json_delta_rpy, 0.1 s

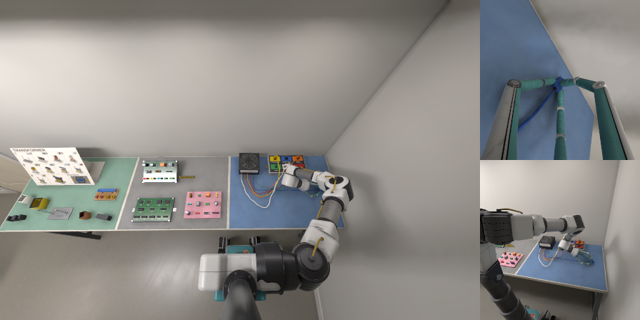R 465 -570 28, -3 -87 -49, -87 -22 44, 14, tips 0 -17 199, 6 3 195, -13 10 198. Base. Camera 42 -10 1199, 49 0 -87, -1 -100 0

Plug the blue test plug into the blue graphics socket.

{"arm": {"position": {"x": 0.1, "y": 0.1, "z": 6.5}, "grip": 0.00}}
